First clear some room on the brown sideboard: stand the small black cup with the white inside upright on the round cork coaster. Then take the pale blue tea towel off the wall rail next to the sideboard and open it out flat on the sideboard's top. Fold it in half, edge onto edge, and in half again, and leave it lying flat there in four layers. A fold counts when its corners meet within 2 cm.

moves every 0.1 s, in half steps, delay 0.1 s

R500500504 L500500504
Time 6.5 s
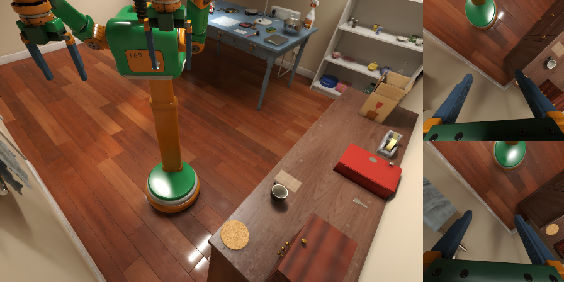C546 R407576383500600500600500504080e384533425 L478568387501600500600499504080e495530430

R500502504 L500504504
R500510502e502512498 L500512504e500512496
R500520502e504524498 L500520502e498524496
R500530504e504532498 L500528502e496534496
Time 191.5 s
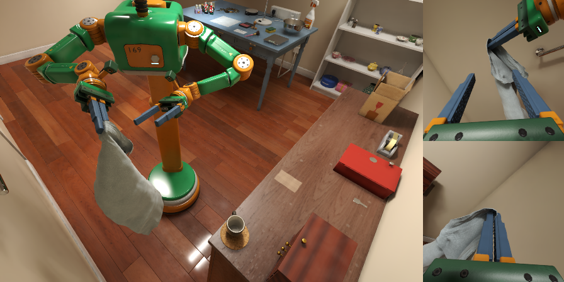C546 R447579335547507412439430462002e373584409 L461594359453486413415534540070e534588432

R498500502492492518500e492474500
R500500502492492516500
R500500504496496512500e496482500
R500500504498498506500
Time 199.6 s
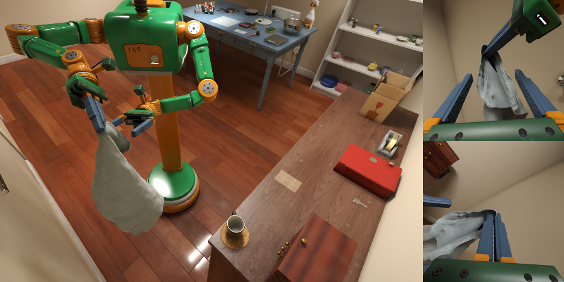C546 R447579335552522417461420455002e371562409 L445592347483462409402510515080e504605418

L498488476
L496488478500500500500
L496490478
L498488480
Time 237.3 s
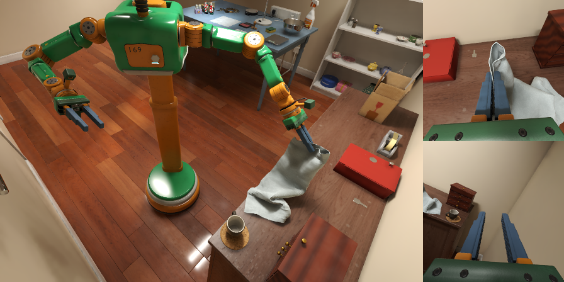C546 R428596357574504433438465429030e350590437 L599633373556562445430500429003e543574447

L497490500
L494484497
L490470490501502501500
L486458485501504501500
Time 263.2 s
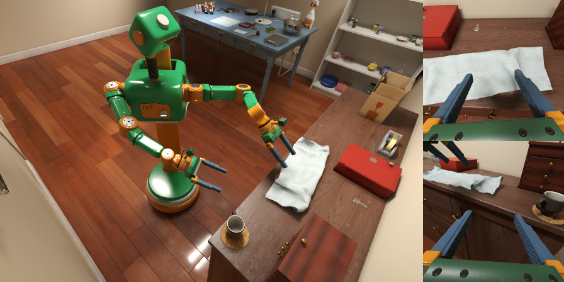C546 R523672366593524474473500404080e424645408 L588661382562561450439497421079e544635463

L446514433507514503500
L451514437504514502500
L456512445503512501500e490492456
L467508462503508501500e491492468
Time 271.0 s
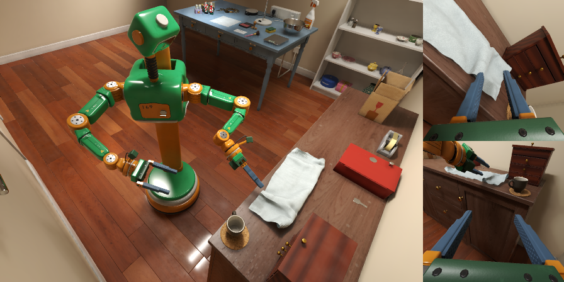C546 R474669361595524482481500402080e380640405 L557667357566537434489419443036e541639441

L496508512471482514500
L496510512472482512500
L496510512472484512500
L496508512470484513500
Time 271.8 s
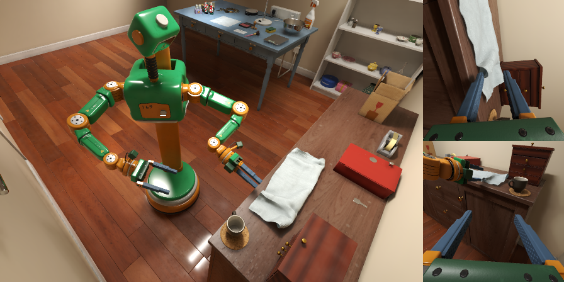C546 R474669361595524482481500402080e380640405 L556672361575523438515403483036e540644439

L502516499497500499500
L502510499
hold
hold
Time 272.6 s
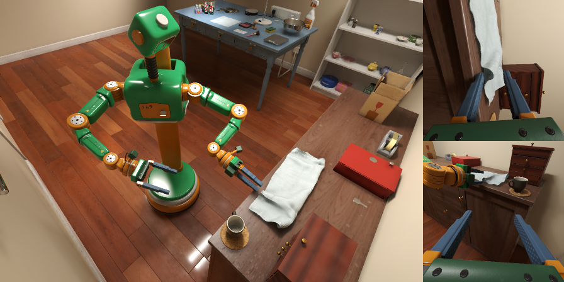C546 R474669361595524482481500402080e380640405 L558675360577520439516402487036e538646437

L516492487
L516494485
L518498483
L519498485
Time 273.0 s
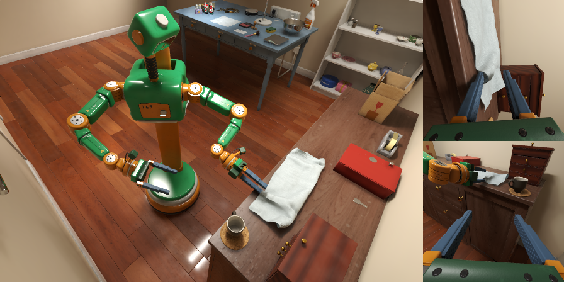C546 R474669361595524482481500402080e380640405 L561674357577521439516402487036e538645436

L519498485
L516496485
L509490484
L502484484500502500500
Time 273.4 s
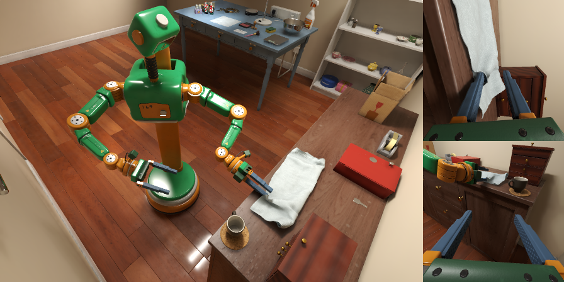C546 R474669361595524482481500402080e380640405 L566674353577521439516402487036e537645435

L497480485
L493480486500504500500
L490480485
L487480484499504498500
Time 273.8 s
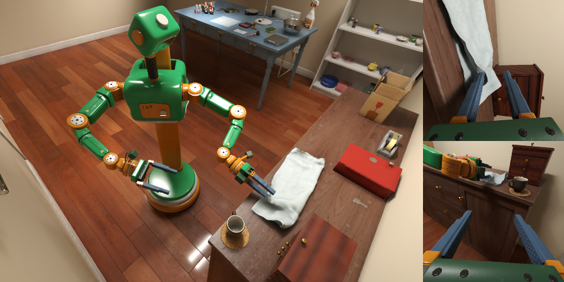C546 R474669361595524482481500402080e379640405 L566670349576521438516402487036e537644433

L483482482497504499500
L485482484498504501500
L487484487500504500500
L488490493
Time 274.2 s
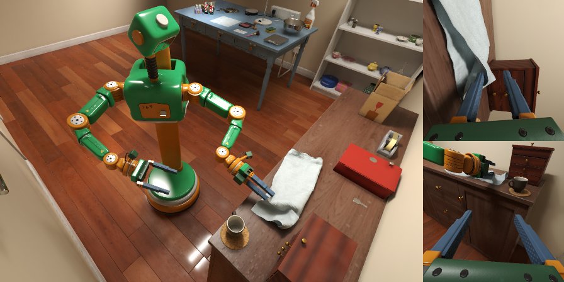C546 R474669361595524482481500402080e379640405 L563666345574521436516402487036e535644431

L494494499
hold
hold
hold
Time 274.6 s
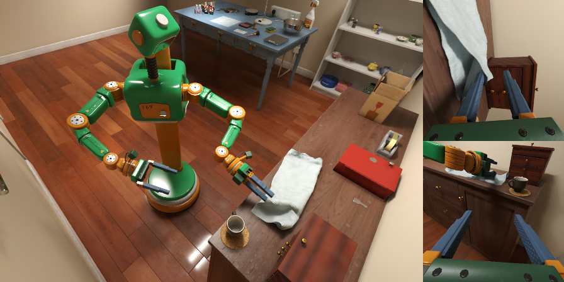C546 R474669361595524482481500402080e379640405 L562665343574521436516402486036e535643430

L500498500
L502500496
L505502489500502500500
L504504485
L498506482500502500500
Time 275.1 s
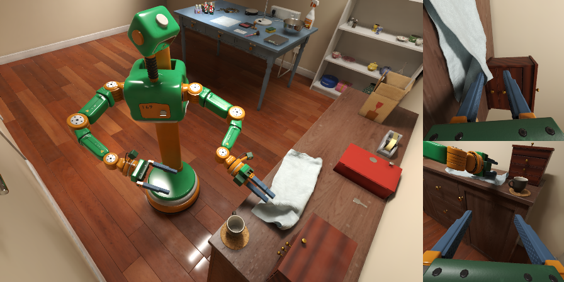C546 R474669361595524482481500402080e379640405 L563665342573521435516402486036e535644429

L491508479500504500500
L486510478500506500500
L481512479500506500500
L480514480500506500500
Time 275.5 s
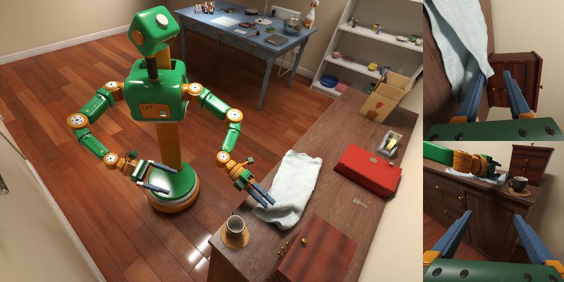C546 R474669361595524482481500402080e379640405 L562667337571521433515402486036e532645426

L479514483
L478512486500504500500
L480510487500506500500
L481510489
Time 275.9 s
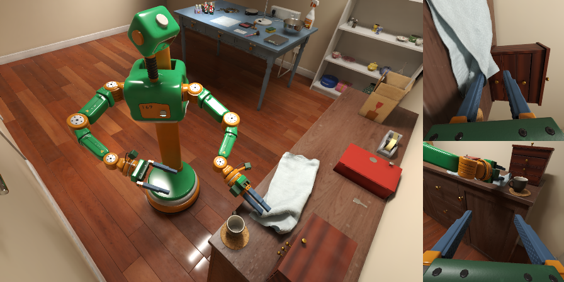C546 R474669361595524482481500402080e379640405 L558671332569521431515402485036e529647423

L482510491
L486506493500502500500
L491502497
L496500501
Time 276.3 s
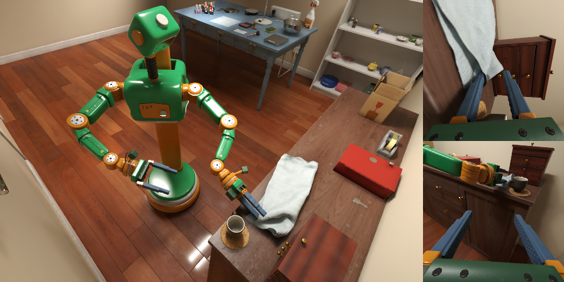C546 R474669361595524482481500402080e379640405 L554673329568521429514402485036e526648420

hold
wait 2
L499494503
L502490506499502498500
L502484513
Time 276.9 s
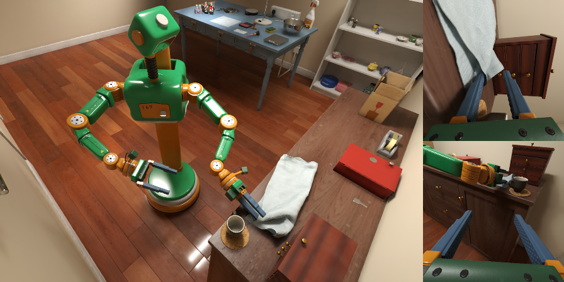C546 R474669361595524482481500402080e379640405 L554673329567521429515402485036e526648420

L501480519
L499484527e518488517
L494490535e520488520
L490494540
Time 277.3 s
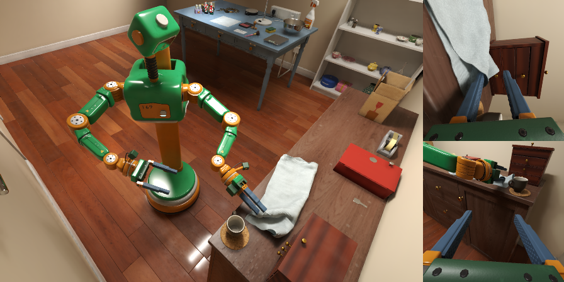C546 R474669361595524482481500402080e379640405 L555670333567521428514402485036e530646424

L490496543503500498500
L490494540510504493500
L491488537518508491500
L492482534523512487500
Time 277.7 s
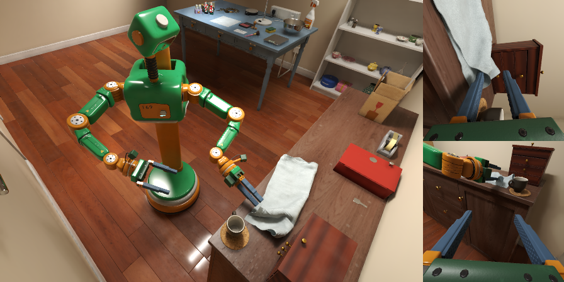C546 R474669361595524482482500402080e379641405 L553669342566521428511402481036e535644430

L489480531525514483500
L489480531527514482500
L491480530529514483500
L492480524528514481500
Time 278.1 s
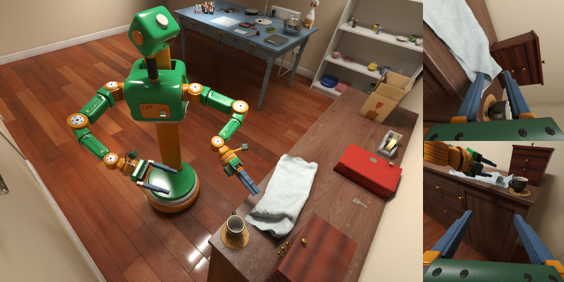C546 R474669361595524482482500402080e380641405 L551665349562528426498407463036e539640437

L492482517527516480500
L496486508526518481500
L498488501523518480500
L499490498523518480500
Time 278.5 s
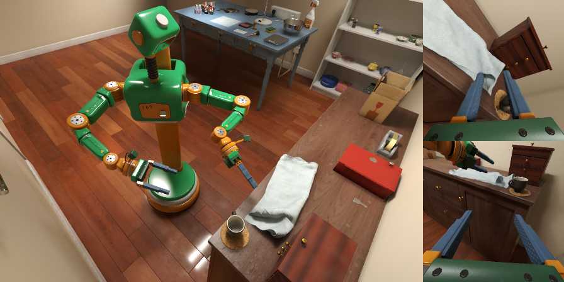C546 R474669361595524482481500402080e380641405 L550661352557536426479419445036e541637441

L499490498524520479500
L498490497524520479500
L498490497522520478500
L499490496522520478500
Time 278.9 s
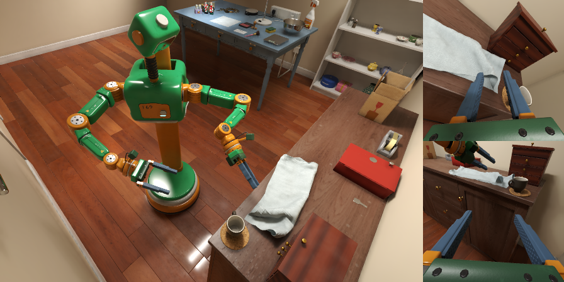C546 R474669361595524482481500402080e380641404 L550659351552541425459435436036e542636442

L501492497523518480500
L499490498523518480500
L499490498523520477500
L499490498523520477500
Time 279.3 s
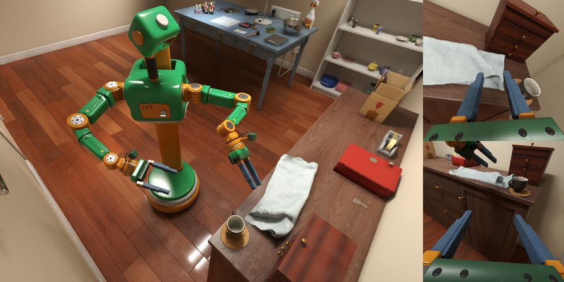C546 R474669361595524482481500402080e380641405 L550658350548547426441455433036e541634442

L499492498523520480500
L501492497523520480500
L501490497522520478500
L499490498520518480500
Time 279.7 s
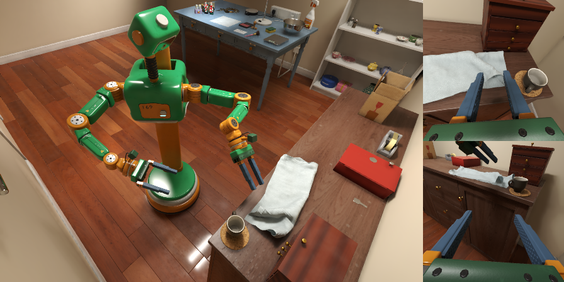C546 R474669361595524482481500402080e379641405 L551656349544553428425478438036e541633441

L500492500519516482500
L498494501516512487500
L498496501509506492500
hold
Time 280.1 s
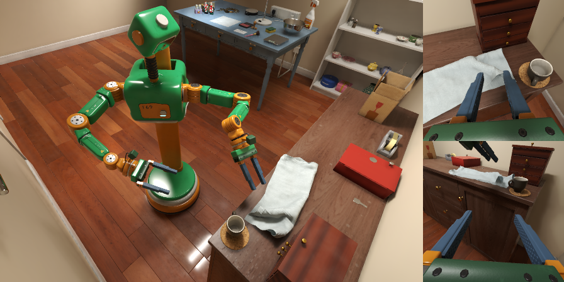C546 R474669361595524482481500402080e379641405 L551655349543558431416497446036e540631438

L498498501
hold
hold
L507500510
L518500519503496501500
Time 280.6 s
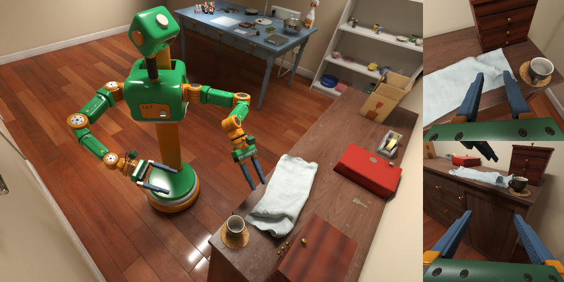C546 R474669361595524482481500402080e379641405 L551654349543558431416499446036e540631438

L535500534505490504500
L550500546506488506500
L561500556506484506500
L567500561508482504503
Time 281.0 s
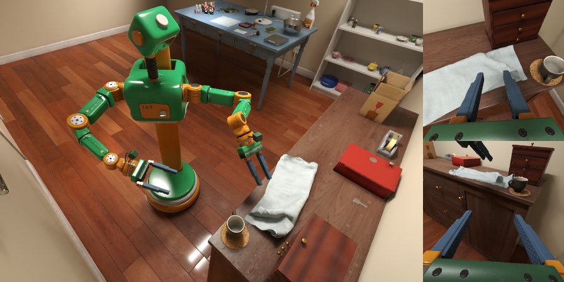C546 R474669361595524482481500402080e379641405 L559655355546561436419499442036e542631443

L569500560509482506500
L569502560509482506500
L565506562509482506500
L564508563509482506500
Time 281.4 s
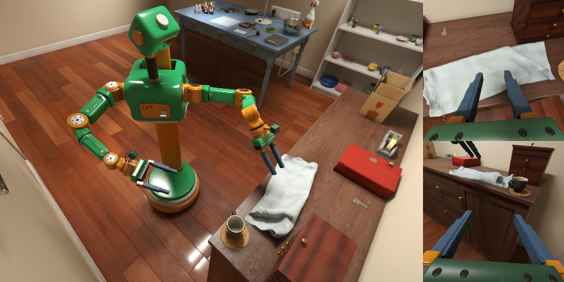C546 R474669361595524482481500402080e379641405 L574655368550568446427499432039e543632449

L561514563509484506500
L558520562508484509500
L555522562508484509500
L554522563508486509500
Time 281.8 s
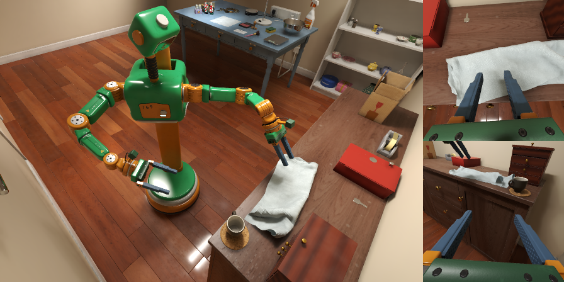C546 R474669361595524482481500402080e379641405 L588659382551574456436499423039e544633454

L551524562508486509500
L553524561507484507500
L549522556507486507500
L542518549507488507500
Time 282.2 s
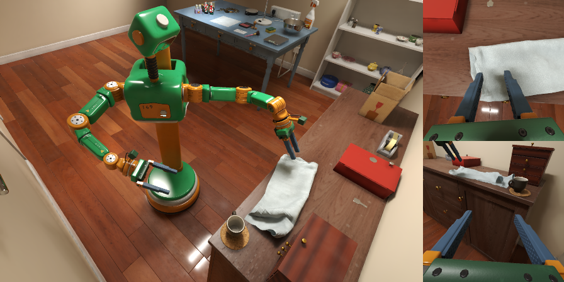C546 R474669361595524482481500402080e379641405 L600665395549580466444499417039e544633456

L529514536507492503500
L515508523504494499500
L506502513
L501498504500498500500
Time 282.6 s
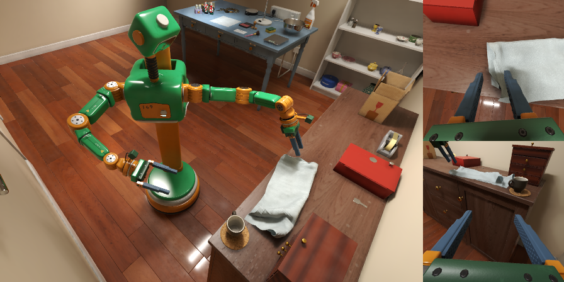C546 R474669361595524482481500402080e379641405 L607668403547584472450500414039e544633455

hold
hold
L502504499
L507510496499500498497
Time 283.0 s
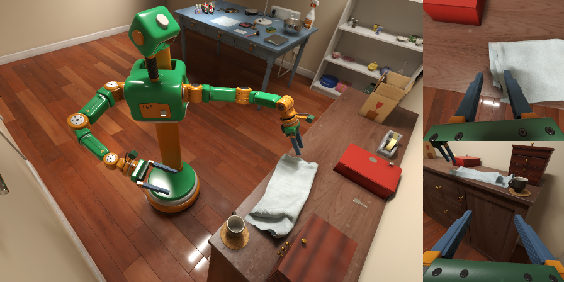C546 R474669361595524482481500402080e379641405 L608668403547584473450500413039e544633454

L512516492496500498500
L516522487494500499500
L517526486494500499500
L517528489494500499500
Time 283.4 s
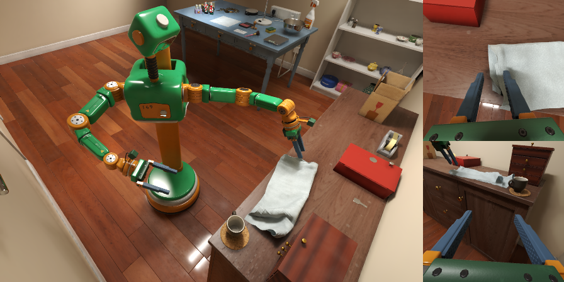C546 R474669361595524482481500402080e379641405 L611672401548583471450498413036e544633451

L513526494
L508520497
L502514499
L498508501
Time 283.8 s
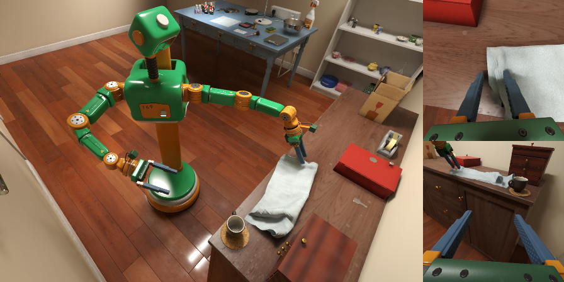C546 R474669361595524482481500402080e379641405 L614678399548582469450496413036e542634445

L498502501
L497500502
hold
hold
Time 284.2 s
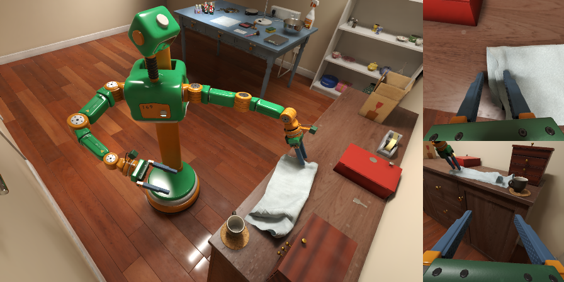C546 R474669361595524482481500402080e379641405 L615680398548582469450496413036e542634444

hold
hold
L494498502
hold
hold
